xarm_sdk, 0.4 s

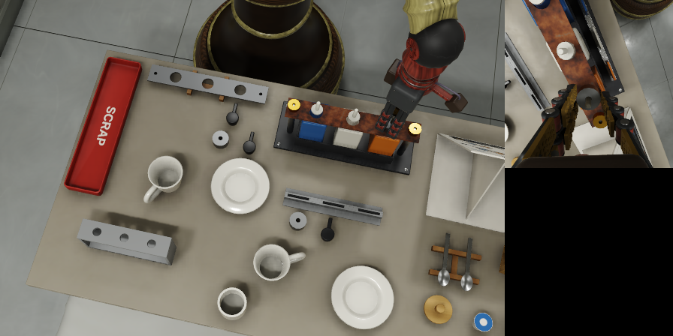R 400 534 159, 1 0 -100, -100 1 -1, 34. Camera 965 582 1221, -29 -19 -94, -57 82 0
arm.set_servo_cartesian([400.2, 533.8, 159.2, -179.7, 0.1, -90.3])
arm.set_gripper_position(219)

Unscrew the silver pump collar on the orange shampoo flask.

arm.set_servo_cartesian([400.5, 534.1, 159.3, -179.7, 0.0, -78.8])
arm.set_gripper_position(181)
